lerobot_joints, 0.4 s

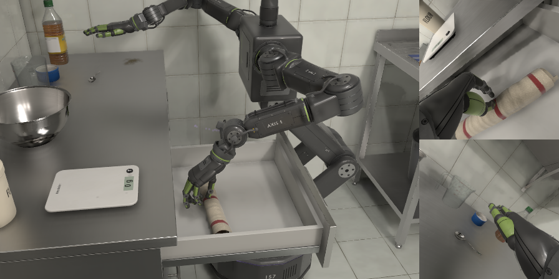R joints 115 50 -111 106 -137 55 -103, 616 -220 1032, 47 -2 -89, 89 -1 47, 29, tips 56 104 74, 27 143 97, 4 153 102, -18 145 97, -40 123 85. L joints 70 113 -91 120 76 -41 18, 297 499 816, -12 0 -99, -99 -9 12, 15, tips 15 -40 124, 21 -59 125, 4 -80 125, -12 -103 121, -28 -67 109. Torso joints 333. Base. Camera 379 1450 1572, -9 -86 -51, -99 10 -1
{"right_j1.pos": 115.4, "right_j2.pos": 50.4, "right_j3.pos": -110.9, "right_j4.pos": 106.3, "right_j5.pos": -137.5, "right_j6.pos": 54.8, "right_j7.pos": -102.9, "right_grip.pos": 30, "right_thumb_x.pos": 55.9, "right_thumb_y.pos": 103.8, "right_thumb_z.pos": 74.2, "right_index_x.pos": 26.6, "right_index_y.pos": 142.9, "right_index_z.pos": 96.7, "right_middle_x.pos": 4.4, "right_middle_y.pos": 153.2, "right_middle_z.pos": 101.6, "right_ring_x.pos": -17.8, "right_ring_y.pos": 144.5, "right_ring_z.pos": 97.3, "right_little_x.pos": -39.9, "right_little_y.pos": 122.9, "right_little_z.pos": 85.1, "left_j1.pos": 70.3, "left_j2.pos": 112.9, "left_j3.pos": -90.9, "left_j4.pos": 119.8, "left_j5.pos": 76.5, "left_j6.pos": -40.6, "left_j7.pos": 18.3, "left_grip.pos": 16, "left_thumb_x.pos": 15.3, "left_thumb_y.pos": -39.5, "left_thumb_z.pos": 124.1, "left_index_x.pos": 21.1, "left_index_y.pos": -59.2, "left_index_z.pos": 125.4, "left_middle_x.pos": 3.9, "left_middle_y.pos": -80.4, "left_middle_z.pos": 125.4, "left_ring_x.pos": -12.4, "left_ring_y.pos": -103.3, "left_ring_z.pos": 121.3, "left_little_x.pos": -27.9, "left_little_y.pos": -66.6, "left_little_z.pos": 109.0, "t1.pos": 332.9, "forward.pos": 0.0, "left.pos": 0.0, "turn_left.pos": 0.0}

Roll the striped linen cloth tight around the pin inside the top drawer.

{"right_j1.pos": 115.4, "right_j2.pos": 50.4, "right_j3.pos": -110.9, "right_j4.pos": 106.3, "right_j5.pos": -137.5, "right_j6.pos": 54.8, "right_j7.pos": -102.9, "right_grip.pos": 31, "right_thumb_x.pos": 56.2, "right_thumb_y.pos": 103.7, "right_thumb_z.pos": 74.1, "right_index_x.pos": 26.5, "right_index_y.pos": 143.0, "right_index_z.pos": 96.7, "right_middle_x.pos": 4.4, "right_middle_y.pos": 152.9, "right_middle_z.pos": 101.8, "right_ring_x.pos": -17.9, "right_ring_y.pos": 145.2, "right_ring_z.pos": 97.1, "right_little_x.pos": -39.8, "right_little_y.pos": 122.8, "right_little_z.pos": 85.5, "left_j1.pos": 70.3, "left_j2.pos": 112.5, "left_j3.pos": -91.0, "left_j4.pos": 119.5, "left_j5.pos": 76.3, "left_j6.pos": -40.5, "left_j7.pos": 18.5, "left_grip.pos": 17, "left_thumb_x.pos": 15.3, "left_thumb_y.pos": -38.9, "left_thumb_z.pos": 124.4, "left_index_x.pos": 21.2, "left_index_y.pos": -59.3, "left_index_z.pos": 125.8, "left_middle_x.pos": 3.9, "left_middle_y.pos": -80.6, "left_middle_z.pos": 125.4, "left_ring_x.pos": -12.2, "left_ring_y.pos": -103.1, "left_ring_z.pos": 121.7, "left_little_x.pos": -27.9, "left_little_y.pos": -66.5, "left_little_z.pos": 109.0, "t1.pos": 332.9, "forward.pos": 0.0, "left.pos": 0.0, "turn_left.pos": 0.0}
